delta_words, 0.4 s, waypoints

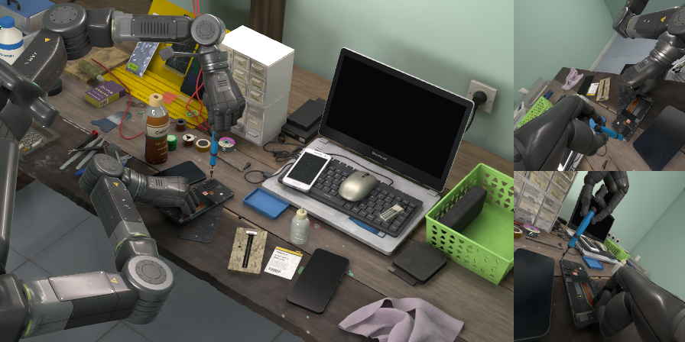R -65 1247 1377, 40 91 13, 90 -42 12, 0, tips 21 44 80, 17 47 124, 6 43 74, -10 40 66, -22 38 60. L -9 1121 1499, 0 100 0, -40 0 92, 2, tips 15 -34 124, 18 -57 126, 7 -45 62, -10 -43 56, -22 -42 51. Camera 1264, 4 63 77, 100 -7 0

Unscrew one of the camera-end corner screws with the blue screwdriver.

R right 0t500500500i500500500m500500500r500500500l500500501 L right 3 down 3 close 2t504478491i502524489m500501501r500500500l500500500
